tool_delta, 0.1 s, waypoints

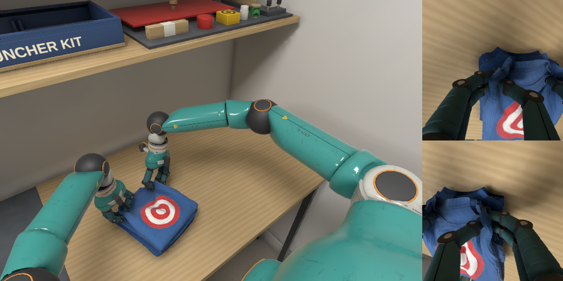R -163 678 561, -11 98 -17, 55 20 81, 3, tips 0 -19 145, 12 1 145, -12 1 146. L -246 677 447, 8 99 14, 56 -16 81, 0, tips 0 14 144, 12 -4 147, -12 -3 146. Base. Camera 738, 2 65 76, 100 -3 0

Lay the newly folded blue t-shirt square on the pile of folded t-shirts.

R499503499496501500507t500498500i500519501m500519500 L501497500502499500509t500507500i500484499m500483500 B500500500
